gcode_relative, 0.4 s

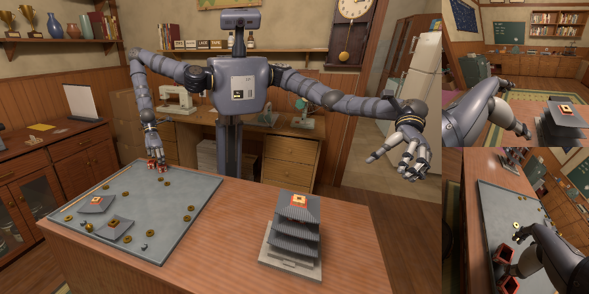R 153 -437 72, 0 0 -100, 98 18 0, 55, tips 15 12 125, 24 82 126, 6 81 125, -10 40 66, -21 39 59. L 786 145 294, 3 -70 -71, -93 24 -28, 96, tips 15 12 123, 21 -106 124, 4 -106 125, -13 -107 122, -28 -104 102. Base. Camera 1151 -387 580, -88 23 -42, 26 97 -1

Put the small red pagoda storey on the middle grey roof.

T1 G91 G1 X-1.0 Y1.7 Z-1.2 A0.0 B0.0 C0.0 S55.5
